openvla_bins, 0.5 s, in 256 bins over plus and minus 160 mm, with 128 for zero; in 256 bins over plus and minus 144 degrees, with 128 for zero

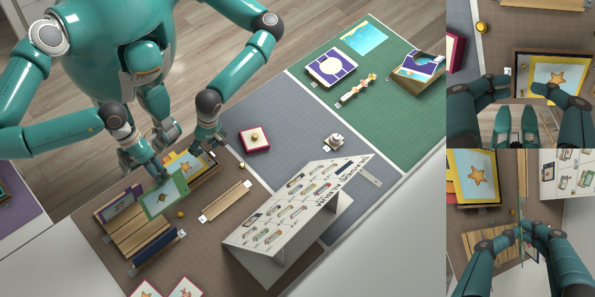R -178 81 1133, 40 69 61, 59 31 -74, 0, tips 0 -6 144, 12 7 146, -12 7 146. L -53 2 1295, -5 55 84, -76 52 -39, 29, tips 0 24 130, 12 -22 131, -12 -22 130. Base. Camera 2016, 6 -49 -87

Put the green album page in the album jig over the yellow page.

155 111 158 114 138 121 1 128 128 128 128 128 128 128 128 128 149 105 109 112 131 125 59 128 128 128 128 128 128 128 128 128 128 128 128
